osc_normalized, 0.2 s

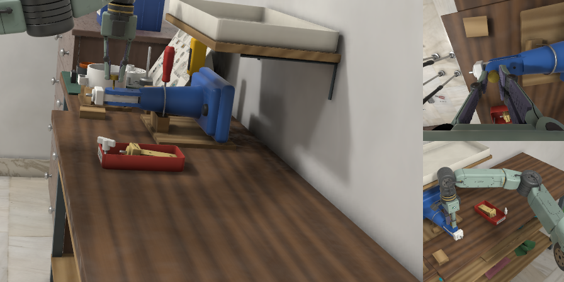R 716 241 147, 0 0 -100, 100 -4 0, 21. Camera 687 -1440 471, 17 95 -27, 98 -14 13

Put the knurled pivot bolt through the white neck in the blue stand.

[0.001, 0.000, -0.014, 0.000, 0.000, 0.000, 1.00]
